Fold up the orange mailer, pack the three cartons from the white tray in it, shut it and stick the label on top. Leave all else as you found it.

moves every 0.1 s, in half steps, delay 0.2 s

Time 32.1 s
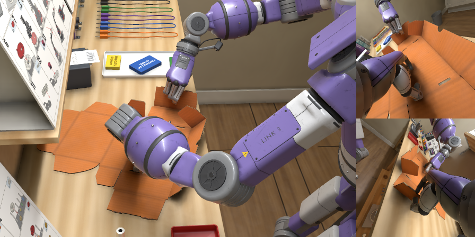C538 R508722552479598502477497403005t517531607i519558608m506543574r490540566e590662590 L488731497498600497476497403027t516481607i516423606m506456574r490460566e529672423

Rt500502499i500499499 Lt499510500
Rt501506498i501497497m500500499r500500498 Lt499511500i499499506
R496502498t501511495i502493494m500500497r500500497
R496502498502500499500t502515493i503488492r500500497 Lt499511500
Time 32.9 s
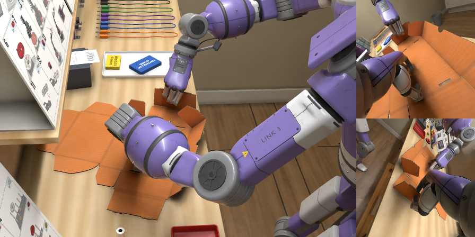C538 R508721551482597515477510403000t518535605i520550605m507544572r490540563e587660590 L488731497498600497476497403028t516483608i516424607m506456574r490460566e529672423

R493484495504500499500t501514492i502489492m500500497r500501497 Lt500511498
R492470491507500499500m500500497 Li499495505
R491460484
R489458475m500500497r500501498
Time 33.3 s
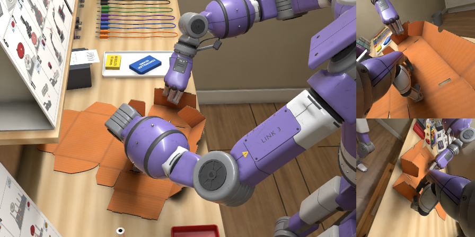C538 R508720550482597515477511403000t518535606i520549606m507545568r490541559e586660590 L488731497498600497476497403029t515484608i516423607m506456574r490460566e529672423

R486456462 Lt500510497i498495505
R484456451
R480462440t502513492m500501498r500501499 Lt501509497
R481476442 Li498495506
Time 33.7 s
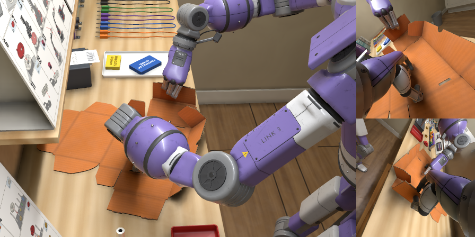C538 R507711545482597518477513404000t517535606i520549607m507545565r490542557e583658590 L488731497498600497476497403030t515485608i516423607m506456574r490460566e529672423

R487488464t502516491i503486490 Li498495506
Lt502507497
Li498494506
R494498500 Lt502505497
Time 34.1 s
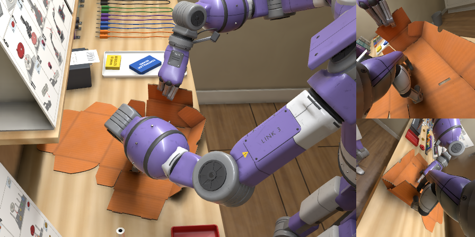C538 R504705535483597518477514404000t517535606i520549607m507546563r490543556e577659587 L488731497498600497476497403032t515486608i516423607m506456574r490460566e529672423

hold
Lt503505497i498494506
R494502500t502514492i503488491 L499544480
Rt502512495i502490495m500499502
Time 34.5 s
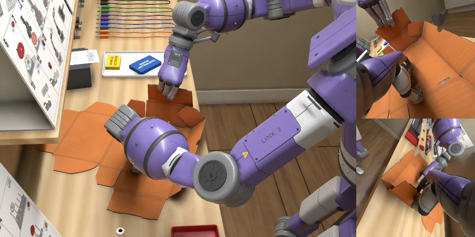C538 R504705535483597518477513404000t517535607i520549607m507545563r490543556e577659587 L488731497498600498476498403032t515486607i516422607m506456574r490460566e529672423

Rt502500509i498506512m499497519r500495508
Rt498480518i498532520m498514548r499497535 Lt503506497
Rt494462515i501552514m497547557r498530562
Rt495461508i503545504m498562540r498559556 Lt504506497
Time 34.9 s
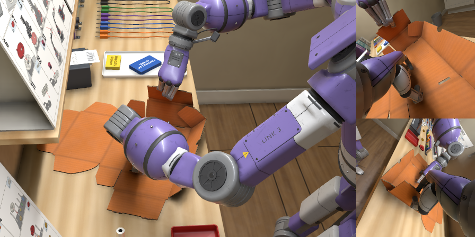C538 R504705535482597518477513404000t519535612i518552616m506541574r490539561e577659587 L488731497498600498476498403032t515486607i516421607m506456574r490460566e529672423

Rt499473500i504522498m499549515r498566528
Rt502486498i502508498m500521502r499534505 Li498496506
Ri501504499m500507499r500514498
Rr500506499
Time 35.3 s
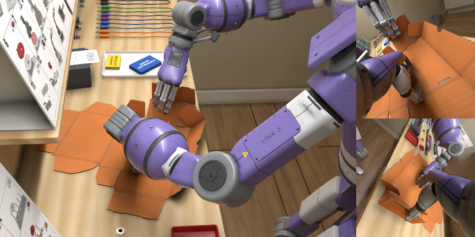C538 R504705535482597518477513404095t514492624i521602625m504603626r488598623e577659587 L488731497498600498475498403032t515486607i516421607m506456574r490460566e529672423

hold
hold
R498480494499510498500t500507501i500495501m500494500r500496500
R501460489496522498500 Li497497506
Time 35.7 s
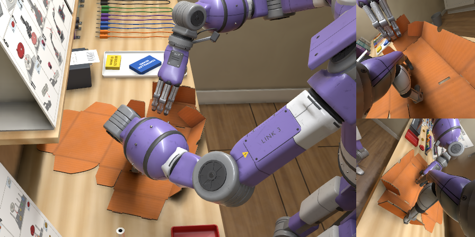C538 R504705535482597518477513404096t515488623i521606624m504606625r487606622e577659587 L488731497498600498475498403032t515486607i516421607m506456574r490460566e529672423

R501460486496530498500i500495501m500494500 Lt504506497
R502474487496536498500t500504501i500497501m500499501r500496500
R502482485494538500500t499500500i500498500m500498500
R504488483493538498500t500499500 Lt505506497
